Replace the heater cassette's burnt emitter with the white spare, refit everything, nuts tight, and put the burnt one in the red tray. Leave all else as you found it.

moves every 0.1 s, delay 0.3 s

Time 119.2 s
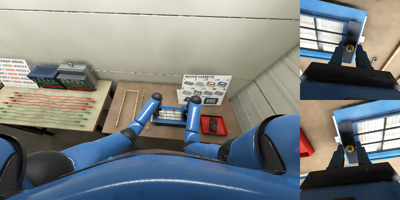C558 R577704342500600500400500509034e556652265 L511704347500600500400500509034e468641280

R509489474 L486489476
R513497462 L480497465
R515503456 L477503459
R515508455 L476509457
R515513457 L477514460
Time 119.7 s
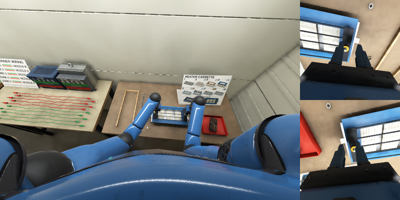C558 R580697333500600500400500509030e555652260 L507697340500600500400500509030e465645274

R513523465 L481523467
R509531474 L486531475
R505530485 L492530486
R503523494 L496524494
R501513499 L499513499
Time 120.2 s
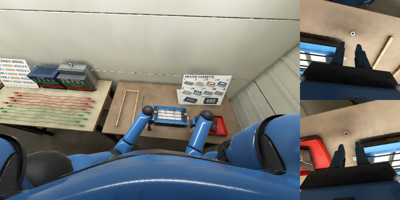C558 R588705312499600500400499509030e549653244 L496705320500600500400500509030e452652255

R500504500
hold
hold
hold
R500509499 L500510500
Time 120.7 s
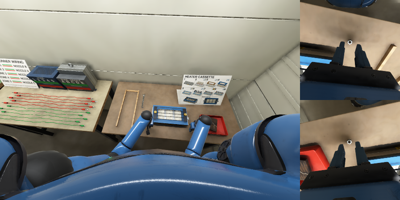C558 R588714309500600500400500509030e546652241 L494713317500600500400500509030e450652251

R501519499 L501519500
R501521500 L501520500
R501517500 L500517500
R500509500 L500510500
R500502499
